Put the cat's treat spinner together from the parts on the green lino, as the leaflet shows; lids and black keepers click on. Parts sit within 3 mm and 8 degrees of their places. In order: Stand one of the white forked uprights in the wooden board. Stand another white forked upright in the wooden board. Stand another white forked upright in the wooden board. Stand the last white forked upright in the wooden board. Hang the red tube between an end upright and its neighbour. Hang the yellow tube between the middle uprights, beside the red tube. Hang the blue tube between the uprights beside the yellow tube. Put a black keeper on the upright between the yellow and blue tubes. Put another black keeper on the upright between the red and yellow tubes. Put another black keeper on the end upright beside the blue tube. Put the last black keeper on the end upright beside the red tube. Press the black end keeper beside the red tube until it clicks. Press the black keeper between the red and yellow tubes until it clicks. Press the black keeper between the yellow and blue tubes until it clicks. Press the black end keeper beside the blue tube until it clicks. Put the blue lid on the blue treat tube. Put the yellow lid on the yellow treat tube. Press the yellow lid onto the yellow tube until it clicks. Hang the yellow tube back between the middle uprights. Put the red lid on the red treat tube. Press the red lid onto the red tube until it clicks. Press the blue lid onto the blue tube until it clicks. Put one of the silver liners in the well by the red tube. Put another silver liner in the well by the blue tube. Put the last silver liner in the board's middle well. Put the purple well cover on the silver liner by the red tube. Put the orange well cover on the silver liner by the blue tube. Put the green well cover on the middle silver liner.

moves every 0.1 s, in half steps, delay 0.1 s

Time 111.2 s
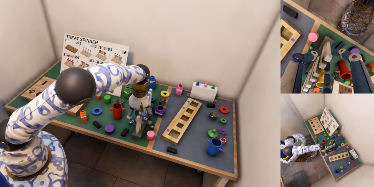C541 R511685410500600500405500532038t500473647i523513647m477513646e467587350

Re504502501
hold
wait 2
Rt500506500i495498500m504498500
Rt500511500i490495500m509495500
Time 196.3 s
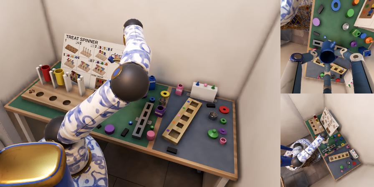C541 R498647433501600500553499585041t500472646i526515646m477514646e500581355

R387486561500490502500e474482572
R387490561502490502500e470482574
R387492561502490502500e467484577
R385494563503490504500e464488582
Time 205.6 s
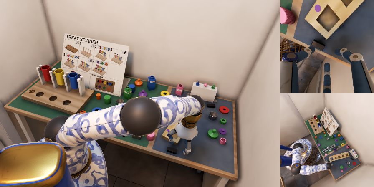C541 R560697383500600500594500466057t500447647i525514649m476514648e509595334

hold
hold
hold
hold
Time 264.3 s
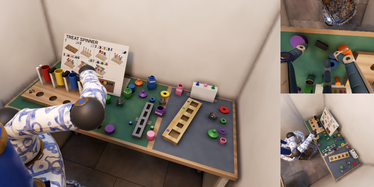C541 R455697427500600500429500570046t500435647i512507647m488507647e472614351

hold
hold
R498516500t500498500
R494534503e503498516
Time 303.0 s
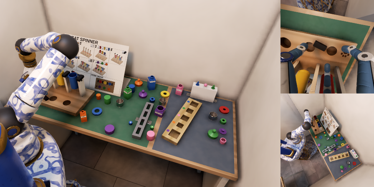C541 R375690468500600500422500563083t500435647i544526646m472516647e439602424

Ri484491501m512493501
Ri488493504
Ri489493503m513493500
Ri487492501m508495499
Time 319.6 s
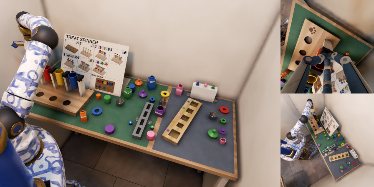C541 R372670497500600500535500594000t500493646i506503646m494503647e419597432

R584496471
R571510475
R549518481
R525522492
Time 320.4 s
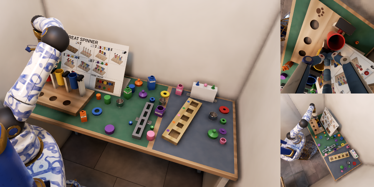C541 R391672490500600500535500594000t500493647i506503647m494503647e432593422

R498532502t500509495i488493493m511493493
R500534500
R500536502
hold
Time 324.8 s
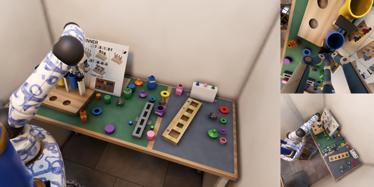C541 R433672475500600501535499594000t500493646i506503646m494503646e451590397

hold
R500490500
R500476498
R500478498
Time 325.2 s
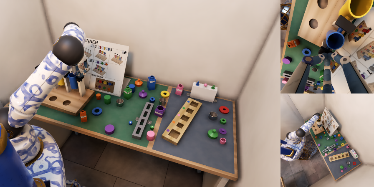C541 R433670475500600501535499594000t500493646i506503647m494503647e450589397

hold
hold
hold
hold
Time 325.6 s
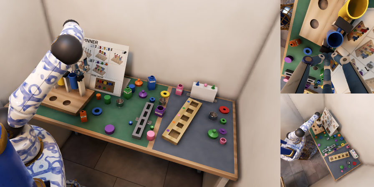C541 R433668474500600501535499594000t500493646i506503647m494503647e450588397

R508490490t500505497i492496495m508496495
R520484476t500490500i507504499m493504499
R538486453t500473501i524514501m476514501
R553496434498498500500t500469500i529517500m470517500
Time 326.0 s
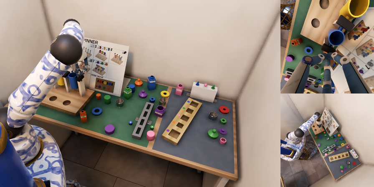C541 R436666471500600501535499594003t500489646i508504646m492504646e451586391

R564516424t500475500m475514501
R565540421498498500500
R562564428498498500500m495503500
R554580438
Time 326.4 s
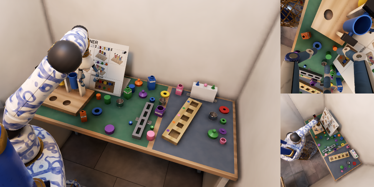C541 R447670457500600500534500594062t500460646i534519646m466519647e454586379

R542592452498498500500e534532476
R530596464e535538492
R517586481e529534505
R507568493e519528513
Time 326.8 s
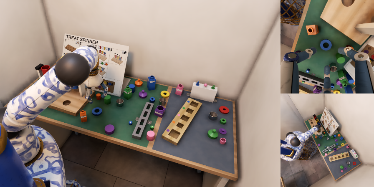C541 R456688447499600500532501595066t500459646i535520646m465520647e461592373

R502538498e510516510
R500514498
R498502500
hold
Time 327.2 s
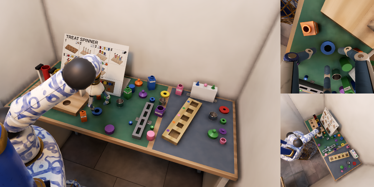C541 R456697445499600500532501595066t500459646i535520646m465520647e463596375

hold
hold
hold
R498518500
R496536501500498498500
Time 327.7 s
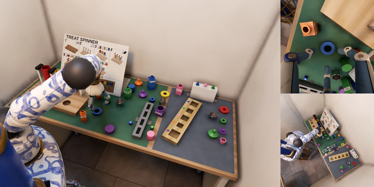C541 R456697446499600500532501595066t500459646i535520646m465520647e463596375

R496550501
R498550500
R498540502502500500500
R498526502
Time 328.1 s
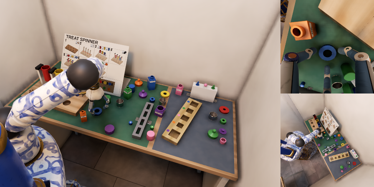C541 R456707446500600499531501595066t500459646i536520646m465520647e465600379

R500514500
hold
hold
hold
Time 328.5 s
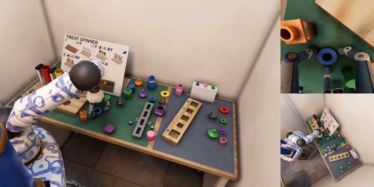C541 R455710446501600500531500595066t500459646i536520646m465520647e466601380

R500504500m499501500
Ri500500501
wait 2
Rt500505500i496498500m505498500
Rt500511500i491495500m509495500
Rt500502500i496498500m504498500
Rt500505499i491495498m508495498
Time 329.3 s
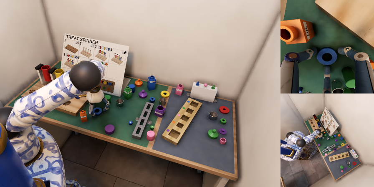C541 R455710446500600500531500595056t500465646i532519647m469518646e466601380

Rt500506498i490494497m509495497
hold
hold
R500484500i493496499m506497499
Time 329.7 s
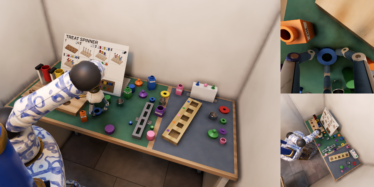C541 R455710446500600500531500595050t500466646i529516646m472516645e466601380

R498462500
R488432502
R477408506502500500500
R458394514502502500500
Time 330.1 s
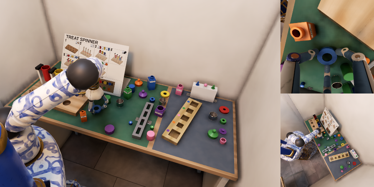C541 R454700446501600500531499595050t500466646i529517646m472516646e462594376

R438390519504502499500
R428394527504502499500e455450496
R425398536504502499500e459460507
R424412554506502499500e463470531
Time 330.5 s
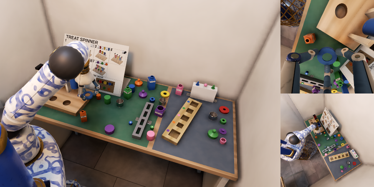C541 R442678451502600503533496594050t500466646i529517646m472516646e452584375

R422428575506502499500
R425454592506502499500
R433476601504502501500
R450500586504502501500
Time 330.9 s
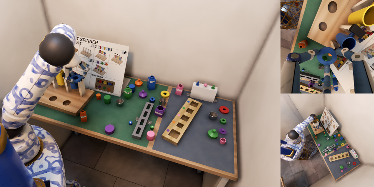C541 R429666465504600507534493594050t500466646i529517646m472516646e447581385

R466512561
R483512529
R494508511
hold
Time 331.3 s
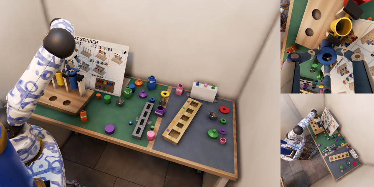C541 R421667478503600508535492593050t500466646i529517646m472516646e444584399

hold
Ri493495497m506496498
hold
hold
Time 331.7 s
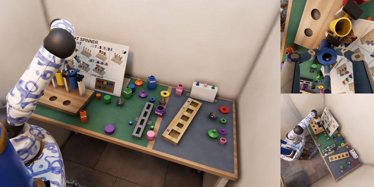C541 R421667478503600508535491593050t500466646i529516646m472516646e444584399

hold
hold
R504508497502500498500
R505516495
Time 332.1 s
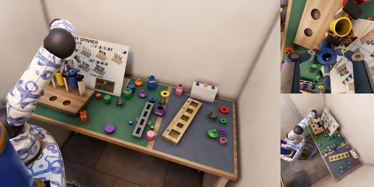C541 R421668478504600509535490593050t500466646i528516646m472515646e444584399

R503518495502498500500
R502514498
R500508500
R500504500
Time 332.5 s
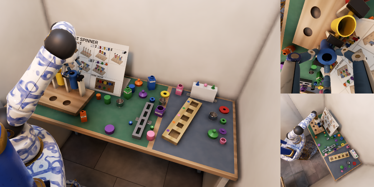C541 R422671478504599510534490593050t500466646i528516646m472515646e445585398

R500502502
R503500506
R503502506496500501500
R500502502492500501500
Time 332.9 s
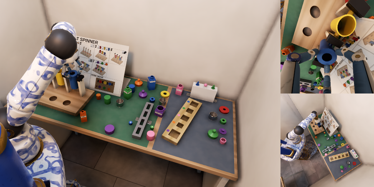C541 R422671478504600509534491593050t500466646i528516646m472515646e445585400

R498504500492500501500
R500504500494502503500
R500502500496500503500i494495498
R500500500498500500500
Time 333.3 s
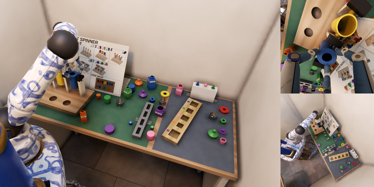C541 R422672478502600504535495594050t500466646i528516646m472515646e446587401

hold
hold
Rt500504500i495496499m505497499
Rt500501500i498499500m502499500
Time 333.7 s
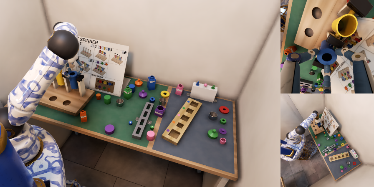C541 R422672478502600504535496594050t500466646i529516646m472515646e446587402

Rt500499500i501500500m499500500
Ri501501500m499501500
Rt500498500i502501500m498501500
hold
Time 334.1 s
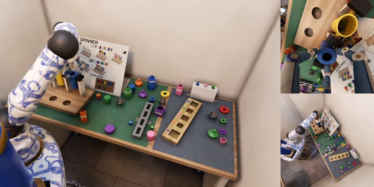C541 R422672478502600504535496594054t500464646i530517646m471516646e446587402

Rt500499500
Ri501501500m497502500
Ri501501500
Rt500499500
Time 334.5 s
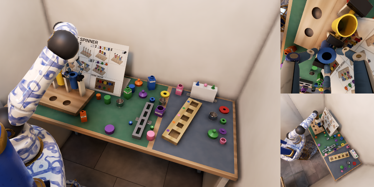C541 R422672478502600504535496594057t500463646i532518646m469517646e446587402

Ri501501500
hold
hold
hold
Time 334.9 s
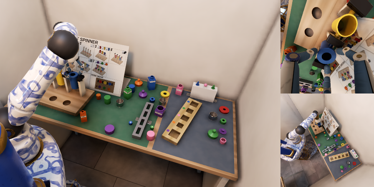C541 R422672478502600504535496594058t500462646i532518646m468518646e446587402

R500488502t500498500i502501500m498502500
R501476506500496500500t500497500i503502500m497502500
R502464522500482500500m497502500
R505458540498466500500
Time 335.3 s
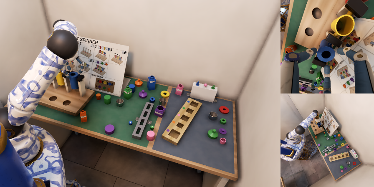C541 R422669479502600504533495594063t500460646i534519646m466519646e445587402

R507460550498462500500
R506466546498466500500
R503478526500478500500
R502492510
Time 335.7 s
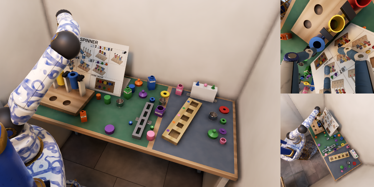C541 R423661489500600503507497600065t500460646i535520646m465520646e445592409

hold
hold
hold
hold
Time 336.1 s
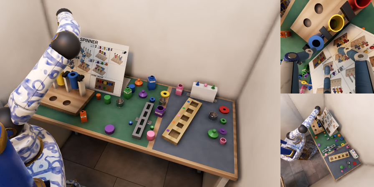C541 R424661489501600503507497600065t500460646i535520646m465520646e445592409

B498497499
B496493496
B493487494
B491483491
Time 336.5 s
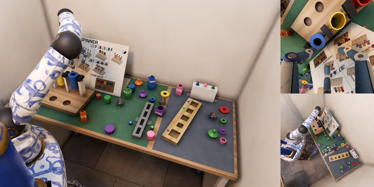C541 R428661488501600503508497600065t500460646i535520646m465520646e449592408

B488478489
B486474487
B484470485
B482466483
